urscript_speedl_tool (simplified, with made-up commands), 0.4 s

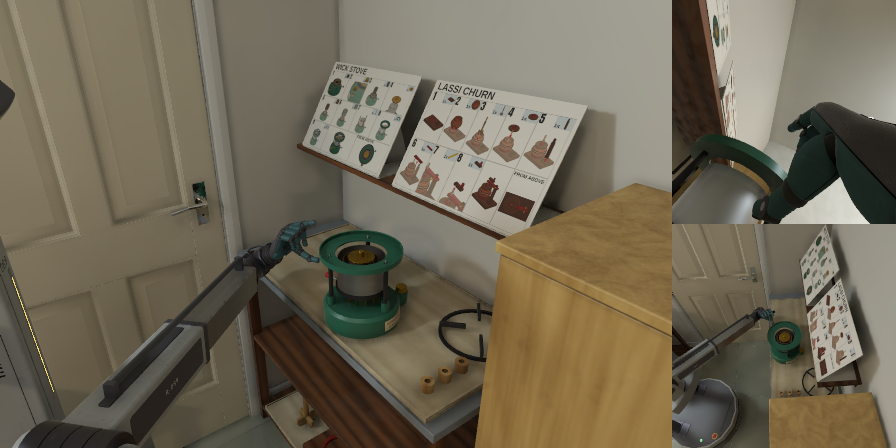R -78 629 1206, 87 -3 -49, -1 -100 3, 64, tips 15 -9 122, 16 104 118, 6 37 91, -9 32 78, -18 32 70. Base. Camera 845, -1 43 90, 100 3 0

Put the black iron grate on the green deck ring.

speedl(in_tool([0.012, 0.022, 0.003, 0.09, 0.23, 0.03]), a=5)
rq_move(107)
set_thumb([0.000, 0.022, 0.000])
set_index([0.000, -0.020, 0.007])
set_middle([-0.001, 0.000, -0.005])
set_ring([0.000, 0.000, 0.000])
set_little([0.000, 0.000, 0.000])
set_base([0.000, 0.000, 0.000])
